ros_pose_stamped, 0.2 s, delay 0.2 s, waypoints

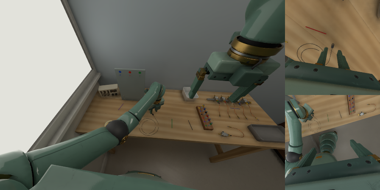R 345 -175 408, 0 0 -100, 0 -100 0, 110. L 503 -20 50, 0 0 -100, 53 -85 0, 31. Camera 128 10 622, 67 9 -74, 13 -99 0
right_pose: {position: {x: 0.3449, y: -0.1752, z: 0.4082}, orientation: {x: -1.000, y: 0.000, z: 0.001, w: 0.000}}
right_gripper: {position: 0.1100}
left_pose: {position: {x: 0.5035, y: -0.0197, z: 0.0495}, orientation: {x: -0.961, y: -0.278, z: -0.003, w: 0.001}}
left_gripper: {position: 0.0310}

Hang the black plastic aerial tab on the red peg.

right_pose: {position: {x: 0.3449, y: -0.1751, z: 0.4082}, orientation: {x: -1.000, y: 0.000, z: 0.001, w: 0.000}}
left_pose: {position: {x: 0.5044, y: -0.0180, z: 0.0154}, orientation: {x: -0.958, y: -0.287, z: -0.002, w: -0.001}}
